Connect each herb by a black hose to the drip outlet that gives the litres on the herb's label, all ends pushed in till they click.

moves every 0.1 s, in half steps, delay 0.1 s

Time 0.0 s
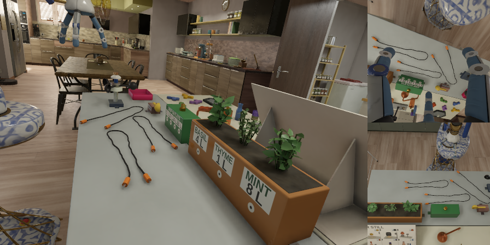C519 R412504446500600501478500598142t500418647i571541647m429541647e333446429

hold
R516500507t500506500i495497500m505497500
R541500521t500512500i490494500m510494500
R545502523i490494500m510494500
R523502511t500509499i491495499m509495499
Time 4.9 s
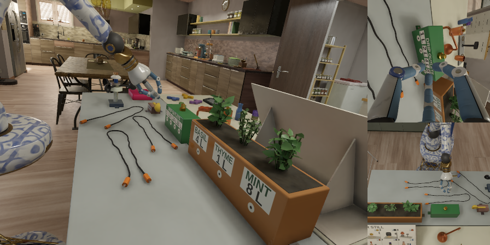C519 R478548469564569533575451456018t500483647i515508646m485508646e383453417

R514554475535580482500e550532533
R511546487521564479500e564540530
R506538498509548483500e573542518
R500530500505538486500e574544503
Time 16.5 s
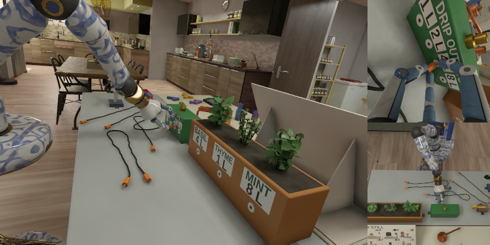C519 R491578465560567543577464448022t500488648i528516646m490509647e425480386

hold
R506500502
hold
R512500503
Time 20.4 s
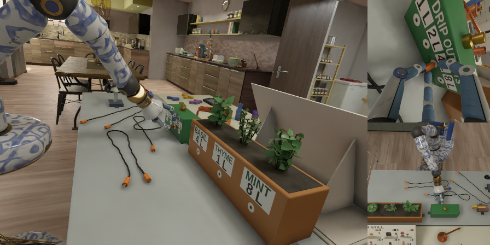C519 R493577465559568543578464449023t500483650i526515646m490504646e426480387

R524502499i504502500
R522502499
hold
R522502499498504498500
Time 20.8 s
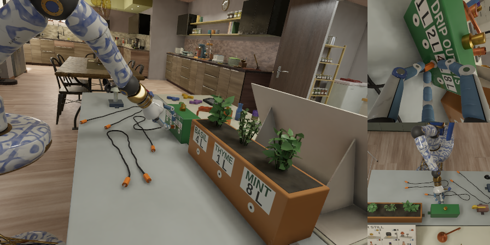C519 R493577465559568544578464449023t500482650i526514645m489502645e426480387

hold
Ri503503502
Ri504504503
R520500497i505505503
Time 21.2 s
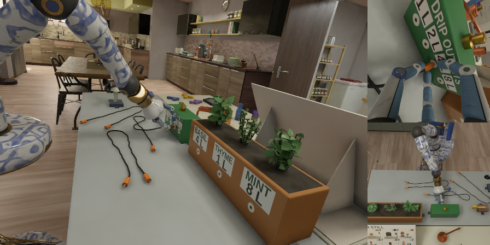C519 R493577465559568543578464449023t500482650i526514646m489502645e426480387

R518500495i506507503
R516500495i508509503
R514500495i510511503
hold
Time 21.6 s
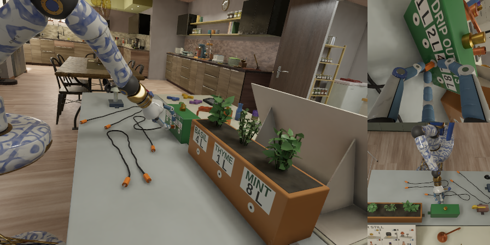C519 R493577465559568543578464449023t500483649i527514647m490503645e425480387

R520500497
R524500497
R526500498i501503499
R526500500i502505499
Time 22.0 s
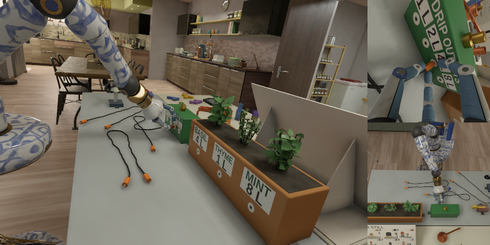C519 R493577464559568543578464449022t500483649i527514647m490504645e425480387

R526500500i502507499
Ri504509500
Ri506511501
Ri508512502
R528500498
R532500498
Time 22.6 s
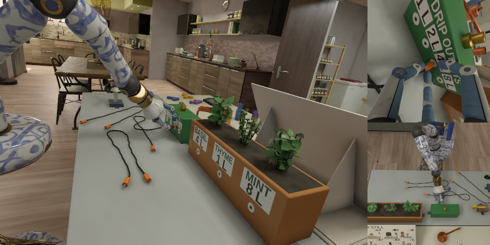C519 R493577465559568543578464449023t500482650i526515645m490503645e425480387

R534498498500504498500i503501502
R534500498i504502503
hold
R528504500i508511504
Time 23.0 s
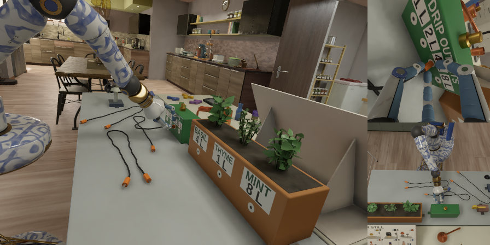C519 R494577464560567544578464450020t500481650i524510645m490502645e425480387

Ri511516503
R520504499i511519503
R508504496
R500502494
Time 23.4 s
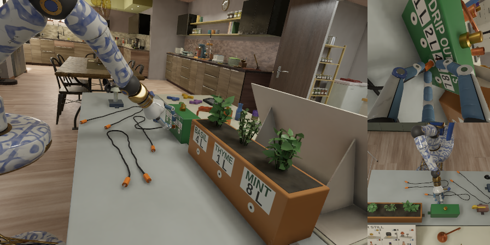C519 R494577464560567544578464450020t500482649i524512646m491504645e425480386

R496500494
R496498494i506503501
R498498494t500510496i508501501m506491495
Rt500509496i510500500
